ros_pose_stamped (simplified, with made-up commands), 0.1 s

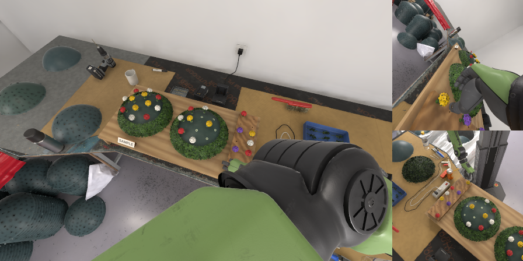R 203 -301 197, 35 -20 -91, 79 59 18, 41, tips 15 18 124, 24 75 125, 7 75 126, -10 40 66. Head -33 60. Camera 106 -37 940, 42 -27 -87, -54 -84 0
pose: {position: {x: 0.2025, y: -0.3010, z: 0.1972}, orientation: {x: 0.453, y: 0.867, z: -0.005, w: 0.207}}
gripper: {position: 0.0413}
thumb: {thumb_x: 0.0147, thumb_y: 0.0185, thumb_z: 0.1243}
index: {index_x: 0.0237, index_y: 0.0747, index_z: 0.1254}
middle: {middle_x: 0.0065, middle_y: 0.0748, middle_z: 0.1256}
ring: {ring_x: -0.0101, ring_y: 0.0403, ring_z: 0.0660}
head: {pan: -0.574, tilt: 1.046}

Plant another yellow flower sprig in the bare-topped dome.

pose: {position: {x: 0.1994, y: -0.3022, z: 0.1879}, orientation: {x: 0.467, y: 0.860, z: -0.008, w: 0.206}}
gripper: {position: 0.0414}
thumb: {thumb_x: 0.0148, thumb_y: 0.0184, thumb_z: 0.1243}
index: {index_x: 0.0236, index_y: 0.0745, index_z: 0.1253}
ring: {ring_x: -0.0101, ring_y: 0.0403, ring_z: 0.0655}
head: {pan: -0.572, tilt: 1.047}
